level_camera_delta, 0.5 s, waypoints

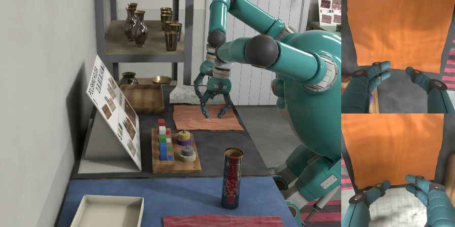R 155 598 1643, -13 99 0, -99 -13 -3, 32, tips 0 -25 146, 12 24 146, -12 24 146. L 169 603 1451, -12 99 -1, 99 12 3, 31, tips 0 25 145, 12 -24 147, -12 -24 147. Base. Camera 661, 1 38 92, 100 -1 0

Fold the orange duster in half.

R502536510500500500501t500500500i500500500m500500500 L498536502500500500501t500501500i500500500m500500500 B500500500
